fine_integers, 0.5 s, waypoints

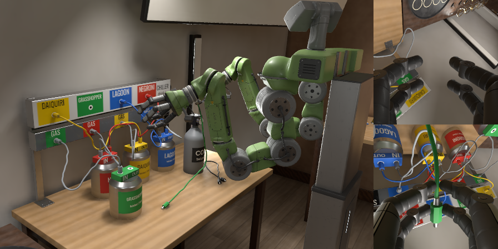R 542 6 422, 61 47 -63, -37 88 30, 3, tips 18 -6 147, 18 13 149, -18 14 146, -18 -14 146. L 399 495 454, 59 64 -49, -23 72 65, 34, tips 18 25 146, 18 -25 147, -18 -25 146, -18 25 147. Base. Camera -367 1302 767, 57 -77 -28, -80 -60 4
54175,573,42218,-2986,22981,5517,271,1842,-606,14716,1842,1265,14879,-1842,1420,14628,-1842,-1350,14591,39941,49478,45385,272,22502,9774,3421,1846,2509,14642,1842,-2512,14658,-1842,-2500,14637,-1842,2494,14672,0,0,0

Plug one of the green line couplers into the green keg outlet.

55210,604,34998,-2566,24728,4672,0,1852,1301,13754,1842,-1647,13319,-1842,-894,13567,-1842,900,13565,39984,49538,45348,275,22499,9778,3386,1846,2440,14638,1842,-2520,14652,-1842,-2509,14631,-1842,2514,14641,3,15,-1
